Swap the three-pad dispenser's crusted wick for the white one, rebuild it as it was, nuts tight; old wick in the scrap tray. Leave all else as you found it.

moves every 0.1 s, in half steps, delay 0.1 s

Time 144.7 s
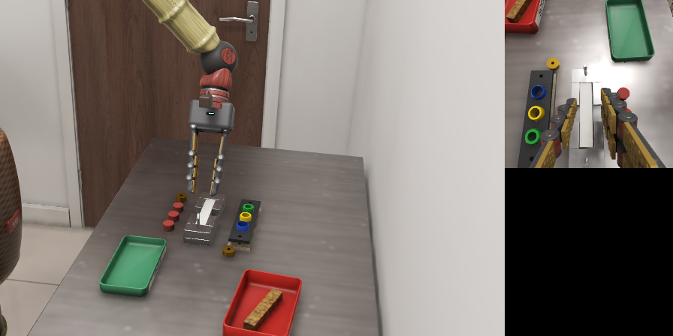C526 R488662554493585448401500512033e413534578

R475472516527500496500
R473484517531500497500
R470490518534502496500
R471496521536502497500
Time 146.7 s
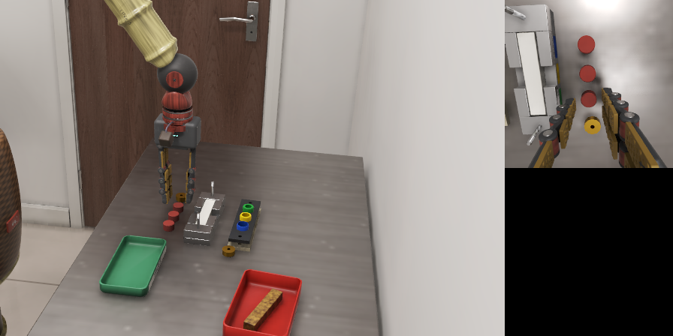C526 R474678565500600500401500515036e405528566

R499518497
R499516497
R498510499
R498504499
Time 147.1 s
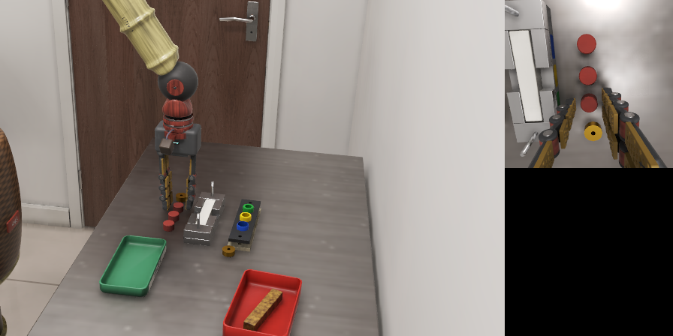C526 R474682565500600500401500515036e407531566

hold
hold
R498496499500500500484
hold
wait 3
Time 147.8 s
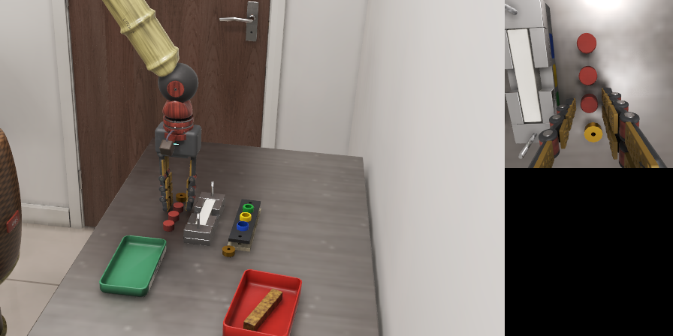C526 R474682565500600500401500515035e407531566

hold
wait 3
R496498498500500500497
hold
hold
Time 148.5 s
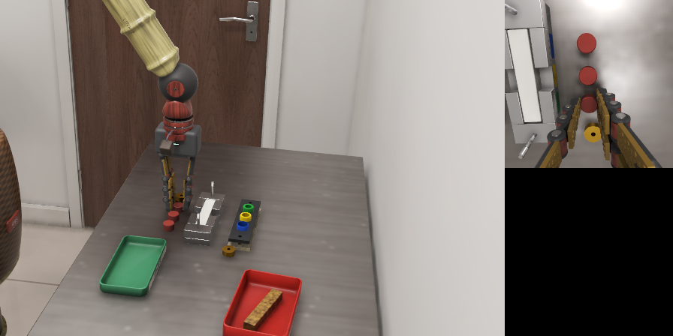C526 R474682565500600500401500515022e407531566

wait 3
R498488499
R499476497
R504456497
R509442496
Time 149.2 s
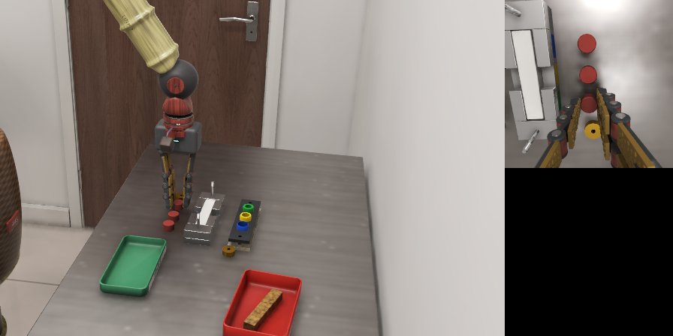C526 R475676565500600500401500515022e405529566

R523434495
R536442492
R551464489
R557488488
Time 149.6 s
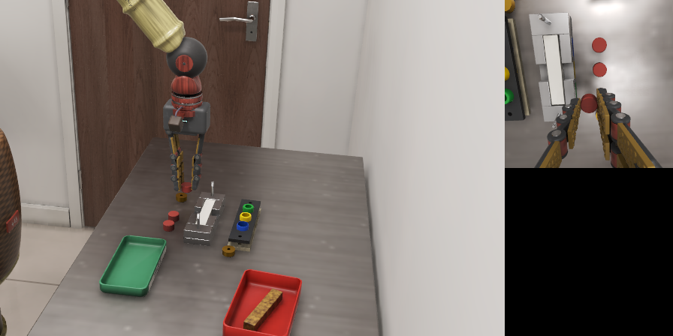C526 R482667564500600500401500515022e405526566

R552510487
R541524491
R523524495
R511516497
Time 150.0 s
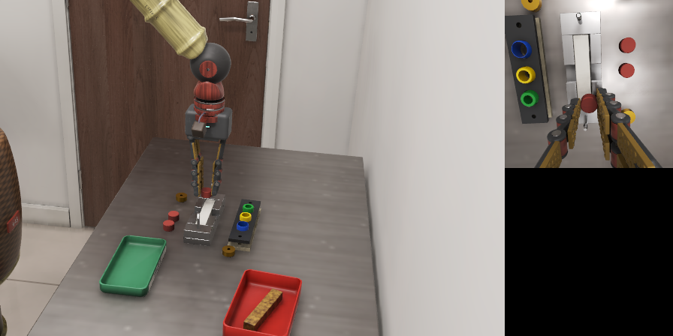C526 R492672562499600500401499515022e412532565

R504506497
hold
hold
hold
R496502498
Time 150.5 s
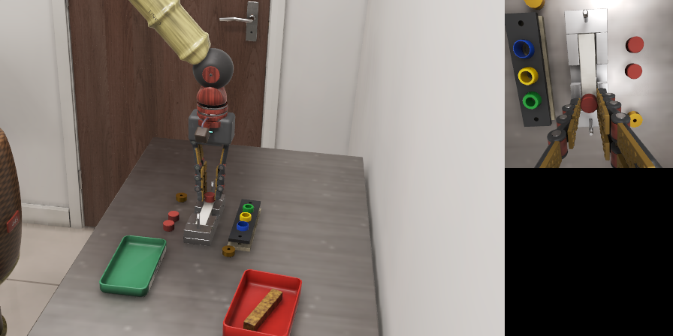C526 R492672562500600500401500515022e413533565

R496506498
R496506498
hold
hold
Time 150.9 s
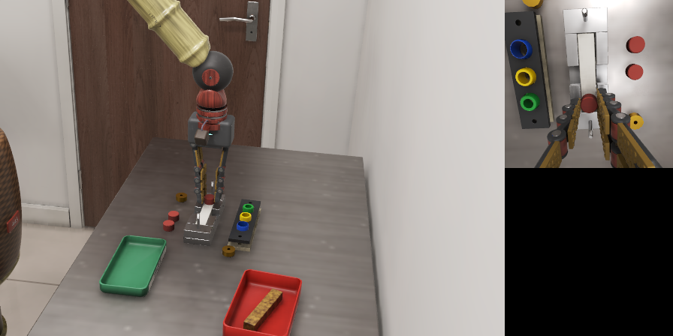C526 R492674562500600500401500515022e413534565

R496496498
hold
hold
R498496499500500500511
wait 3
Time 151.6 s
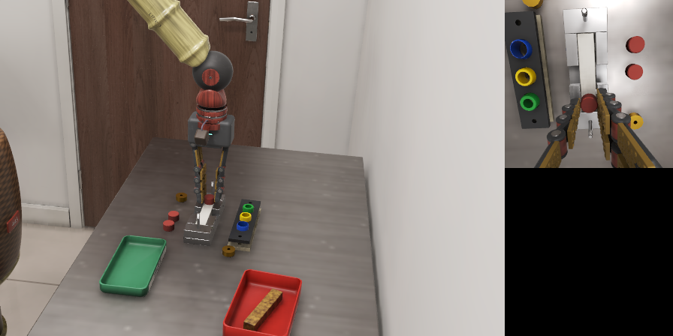C526 R492674562500600500401500515028e413534565

hold
hold
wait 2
R496488498
R496476498
